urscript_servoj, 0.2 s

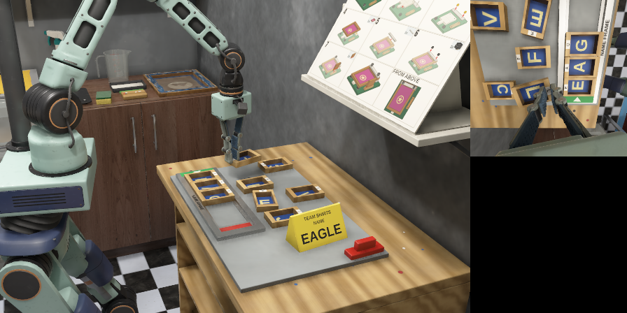R joints -35 29 -26 110 19 44 63, 475 119 87, 1 1 -100, -90 -45 -1, 11. Torso joints 378. Camera 256 -1281 723, 15 90 -41, 99 -16 0
servoj([-0.6174, 0.5074, -0.4486, 1.9182, 0.3229, 0.7737, 1.0963])
rq_move(235)
set_torso([0.378])

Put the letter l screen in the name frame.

servoj([-0.4801, 0.4749, -0.3435, 1.9443, 0.2609, 0.7551, 0.6809])
rq_move(243)
